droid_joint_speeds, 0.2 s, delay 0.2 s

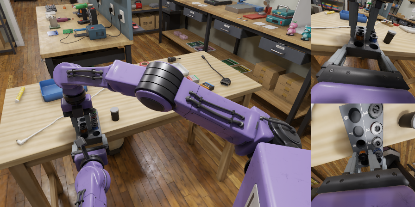R joints 120 -6 -32 54 57 -87 -119, 642 -345 48, 0 0 -100, -85 -53 0, 32. L joints 70 -15 91 48 12 8 56, 603 -314 11, 52 -83 -21, -85 -53 0, 88. Torso joints 630. Camera 247 161 575, 19 -79 -58, -97 -24 0

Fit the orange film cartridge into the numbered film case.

[-0.05, 0.16, -0.03, -0.20, 0.00, -0.14, 0.02, 0.66, 0.00, -0.01, -0.01, -0.02, 0.01, -0.01, 0.00, 0.17, -0.001]
